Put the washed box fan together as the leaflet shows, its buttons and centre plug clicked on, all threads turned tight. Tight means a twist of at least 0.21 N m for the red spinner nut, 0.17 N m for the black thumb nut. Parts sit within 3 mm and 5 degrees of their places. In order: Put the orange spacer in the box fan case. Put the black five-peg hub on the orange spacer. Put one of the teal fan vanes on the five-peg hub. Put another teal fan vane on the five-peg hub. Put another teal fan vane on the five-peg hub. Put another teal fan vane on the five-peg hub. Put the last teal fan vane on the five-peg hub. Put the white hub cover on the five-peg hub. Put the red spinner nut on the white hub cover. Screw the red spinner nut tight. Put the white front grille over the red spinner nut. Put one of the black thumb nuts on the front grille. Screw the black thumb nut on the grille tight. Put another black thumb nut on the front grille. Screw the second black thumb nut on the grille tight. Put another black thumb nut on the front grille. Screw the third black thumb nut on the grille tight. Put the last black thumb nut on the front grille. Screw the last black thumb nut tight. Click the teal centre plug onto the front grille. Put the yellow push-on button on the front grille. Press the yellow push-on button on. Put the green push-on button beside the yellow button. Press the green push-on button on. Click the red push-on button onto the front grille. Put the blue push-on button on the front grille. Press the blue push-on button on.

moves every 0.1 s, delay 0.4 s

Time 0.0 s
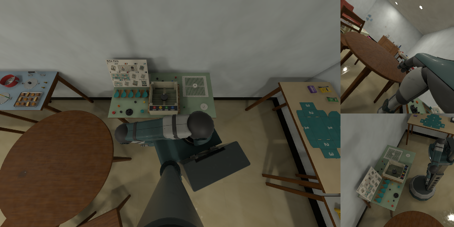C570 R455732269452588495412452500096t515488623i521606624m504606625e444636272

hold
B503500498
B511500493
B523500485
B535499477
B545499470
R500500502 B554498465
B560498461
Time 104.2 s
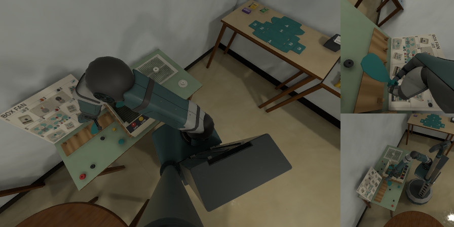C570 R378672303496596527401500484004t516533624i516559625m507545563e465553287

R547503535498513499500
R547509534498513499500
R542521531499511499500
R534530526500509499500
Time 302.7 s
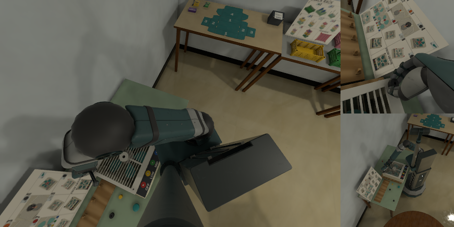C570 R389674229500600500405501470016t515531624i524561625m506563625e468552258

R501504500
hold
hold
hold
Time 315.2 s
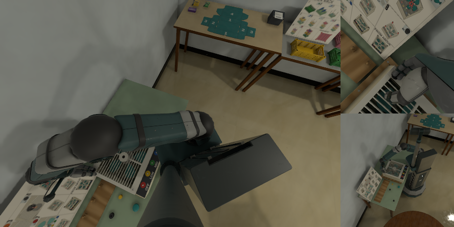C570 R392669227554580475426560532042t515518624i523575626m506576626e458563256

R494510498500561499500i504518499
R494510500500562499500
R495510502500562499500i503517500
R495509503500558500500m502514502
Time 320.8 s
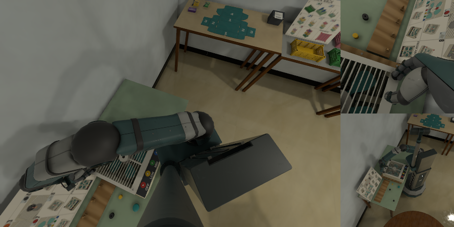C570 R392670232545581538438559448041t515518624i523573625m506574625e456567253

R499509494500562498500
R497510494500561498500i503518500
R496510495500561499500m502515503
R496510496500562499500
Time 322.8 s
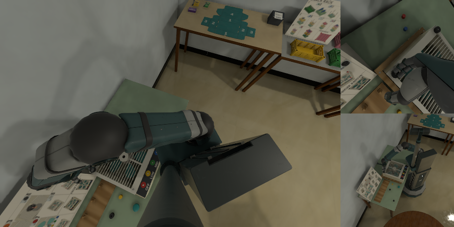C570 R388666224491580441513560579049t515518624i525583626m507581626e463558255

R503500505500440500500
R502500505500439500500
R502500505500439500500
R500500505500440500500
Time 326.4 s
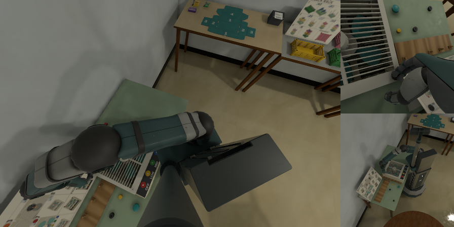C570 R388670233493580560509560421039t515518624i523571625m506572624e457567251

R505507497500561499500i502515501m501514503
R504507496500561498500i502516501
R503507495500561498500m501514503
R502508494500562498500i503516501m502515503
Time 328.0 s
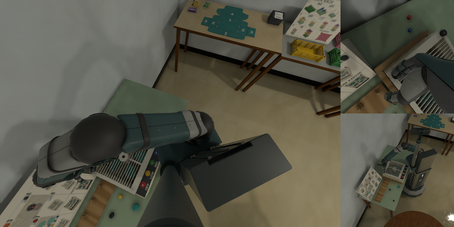C570 R387669224483580442523560577043t515518624i524576626m507576626e461559255

R502491500500478500500m500510501
R504495498500454500500i500504500m499501500
R504498497500442500500i498489500m499490498
R504500498500440500500i498485500m499488498
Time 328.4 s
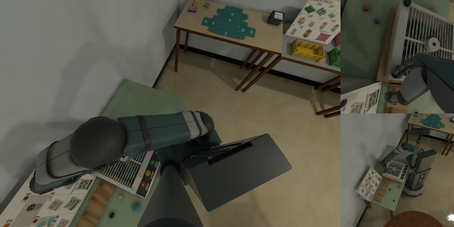C570 R385668226452580464564560548050t515518624i525583626m508583627e463559253

R505500500500440501500m499490498
R506500500500439501500
R505500501500439500500
R505500502500439500500i499499500
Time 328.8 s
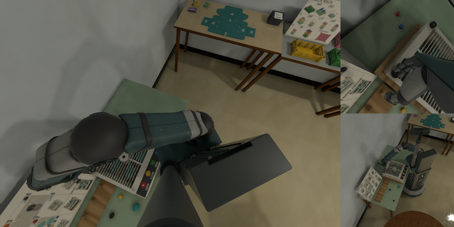C570 R387666224485580442522560577052t515518624i525585626m507583627e463558255

R504500504500439500500
R504500505500440500500
R502500505500440500500
R501500505500439500500
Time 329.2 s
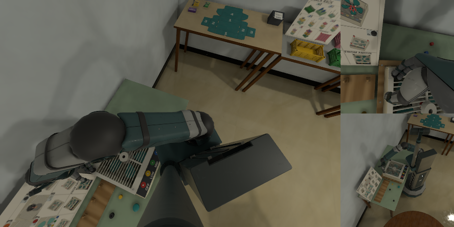C570 R391666225535580451454560565044t515518624i524577626m506577625e462559256

R500500505500440500500
R499500505500439500500
R498500505500440500500
R497500504500440500500
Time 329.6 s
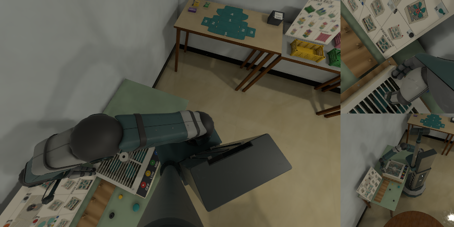C570 R394666228560580496420560506044t515518624i523576626m506576625e459562256

R496500503500439500500
R496500502500443500500
R497500501500464500500
hold
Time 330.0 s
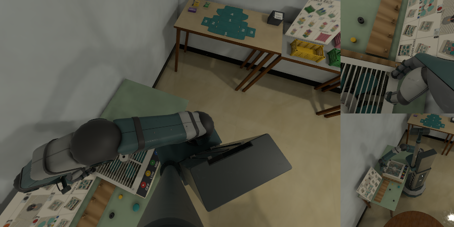C570 R392666232541580544445560442044t515518624i523576626m506576625e458565254

hold
hold
R499500500500475500500
R496500500500451500500
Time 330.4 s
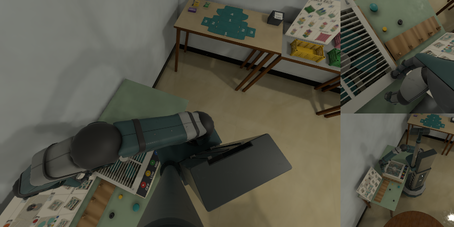C570 R389666234506580560492560421044t515518624i523576626m506576625e458565252

R496499499500440500500
R496500498500439500500
R496500497500439500500
R497500496500440500500
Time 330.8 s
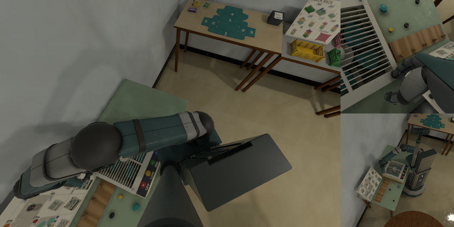C570 R388666234492580560511560421044t515518624i523576626m506576625e459565252

R498500495500440500500
R499502495500443500500
R499511497500464500500
R500519499500490500500
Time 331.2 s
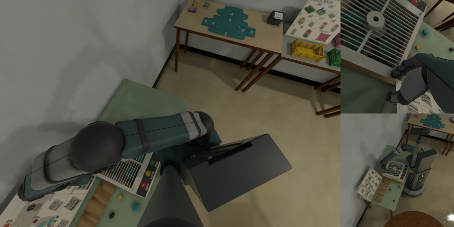C570 R385666231449580531568560458044t515518624i523576626m506576625e461562251

R501516502500522500500
R500508504500547500500i501503500
R499507505500559500500i501506500m500505501
R500506505500562500500i501508501m501506502
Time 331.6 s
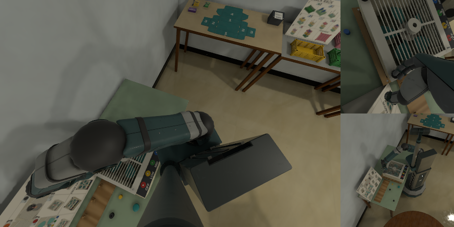C570 R384669228440580494580560507043t515518624i523576626m506576625e462560252

R502506505500562500500i501509501m501508502
R503506504500562500500i501509501m501508503
R504506504500562500500i502510501m501509503
R505506503500562500500i502511501m501510503
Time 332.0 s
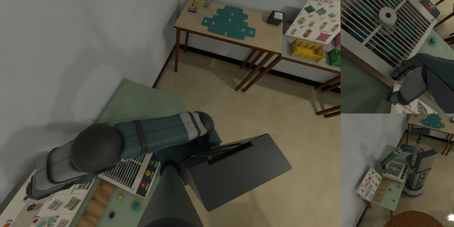C570 R385670231449580532568560458038t515518624i523571624m506571623e460564251

R506507501500562500500i502512501m501511503
R507507500500562500500i502513502m501512503
R507507499500561499500i502514502m501513504
R506507498500561498500i502515502m501513504
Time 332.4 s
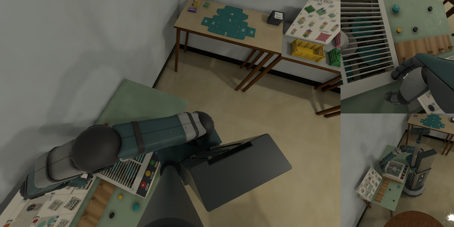C570 R388670233493580560510560421039t515518624i523572624m506572624e457567251

R505507496500562498500i502515501m501514503
R505508495500562498500i502516501
R503508494500562499500m501514503
R502508494500561498500i502516501m501515503
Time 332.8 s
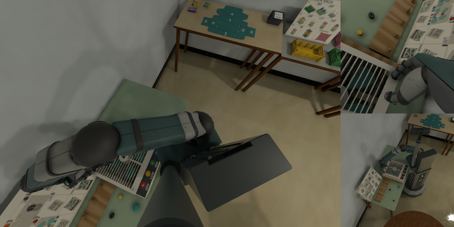C570 R391670232541581543444559442040t515518624i523572625m506573625e456567253

R500508493500561498500i503517501
R499509493500562498500i503517500
R499510494500562498500m501514502
R498510495500562498500
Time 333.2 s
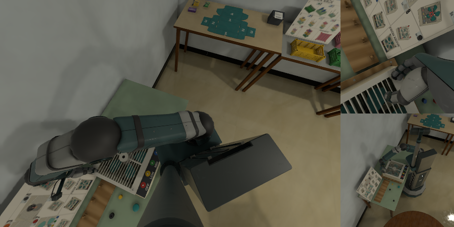C570 R393670228559581495420559506041t515518624i523573625m506574625e457565255

R498511495500562498500
R498511496500561498500
R498512497500561498500m500509503
R498512498500562499500m500508503
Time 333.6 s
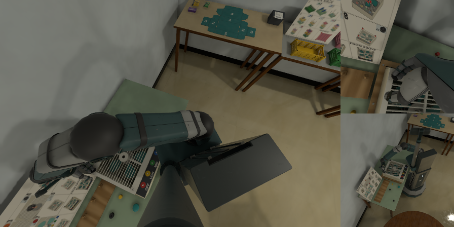C570 R390669225533580450454560565044t515518624i524577626m506578625e459562256

R498512499500562499500i502512500
R498510500500558499500i501512500m499508503
R498500499500538499500m499508503
R499491498500516500500m498507503
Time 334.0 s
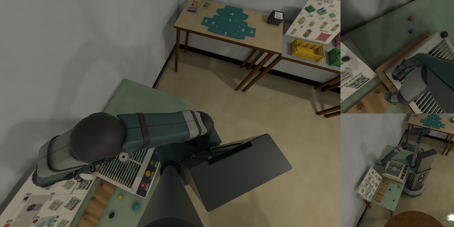C570 R386669225483580442521560577045t515518624i525578625m508579625e461559255

R500491498i500509500
R501494500i499499500m499497499
Ri499490500m500493498
Ri499489500m500492497
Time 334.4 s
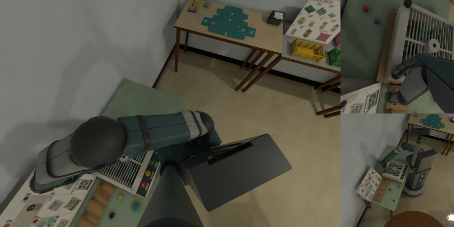C570 R385668226453580464564559548050t515518624i525583626m507582627e462559253

Ri499492500
R501500500500498501500t500502500i499495500m500495499
R501498501499492502500t500501500i500499500m500499500
R502496503499483504500t500509499i500496499m500495499
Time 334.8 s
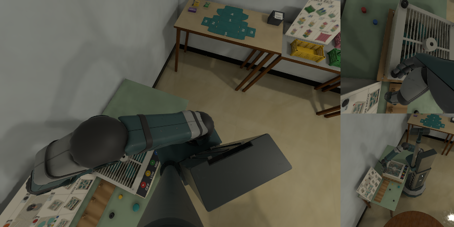C570 R385666226452580465565560547048t515518624i524582626m506580627e463558253

R503496505499470507500t500501500i500498500m500499500
R503497506500459509500t500508499i499494499m500495499
R503498506502452512500t500497501i500499501m501501501
R503500505504448513500
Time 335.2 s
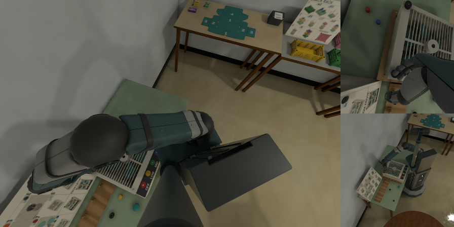C570 R385666226453579460559562552042t515519624i524576626m506575625e464557254

R502504503507447514500m500502501
R501508502509448515500i500501500
R499507500511448515500
R499503499513449515500
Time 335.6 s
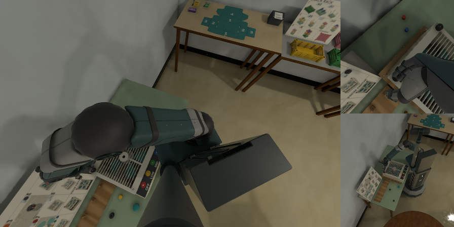C570 R387664227474574438510566575034t515523624i523572625m506572625e467552258

R499502498515449516500
R500502497517450517500
R501502496519451517500
R502503496520452517500
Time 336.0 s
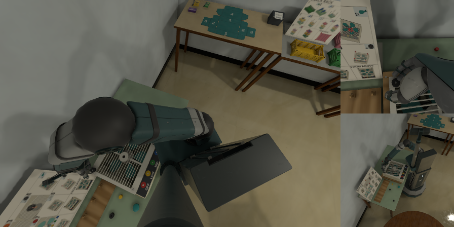C570 R388667228506581441441550563039t515520625i524574626m506574626e468551260

R503504496522453518500
R503504495523454518500
R504506496523457518500
R505507497522462516500
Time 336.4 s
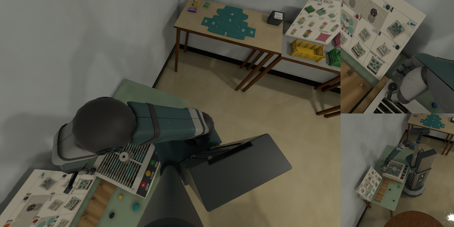C570 R389668228516595474403520512039t515520625i524574626m506574626e468551260

R504506498517471513500
R503504498512481509500
R502503499506491504500
hold
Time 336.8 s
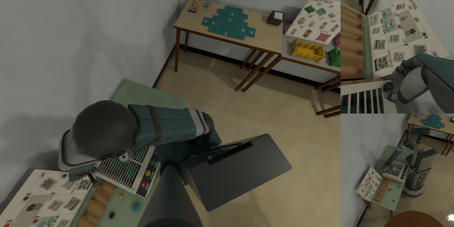C570 R389671228495599511412501453039t515520625i524574626m506574626e469551258

R500500500500500500500
hold
R500501500
R500506500
